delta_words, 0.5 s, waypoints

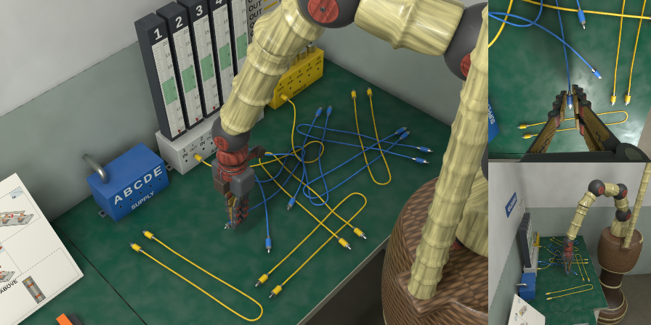R -91 1100 826, -4 100 -3, 72 1 -69, 12. Base. Camera 1186, -5 74 67, 100 6 0

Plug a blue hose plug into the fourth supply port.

R left 69 up 28 away 34 cw 34 close 12 B500500500
